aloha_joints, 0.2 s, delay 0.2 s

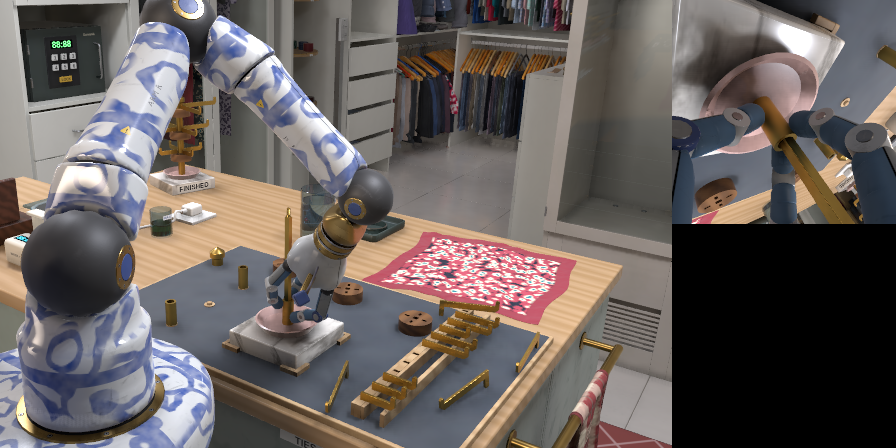R joints 154 -44 121 124 72 79 -161, 426 0 83, 8 57 -82, 11 81 58, 19, tips 0 -24 146, 11 6 146, -13 7 146. Torso joints 591. Base. Camera -376 -604 572, 79 51 -34, 55 -83 3
[2.692, -0.774, 2.106, 2.165, 1.260, 1.374, -2.811, 0.13, 0.000, -0.024, 0.146, 0.011, 0.006, 0.146, -0.013, 0.007, 0.146, 0.591, 0.000, 0.000, 0.000]

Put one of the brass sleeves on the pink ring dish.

[2.698, -0.778, 2.108, 2.164, 1.262, 1.373, -2.815, 0.13, 0.000, -0.025, 0.146, 0.012, 0.007, 0.146, -0.014, 0.007, 0.146, 0.591, 0.000, 0.000, 0.000]
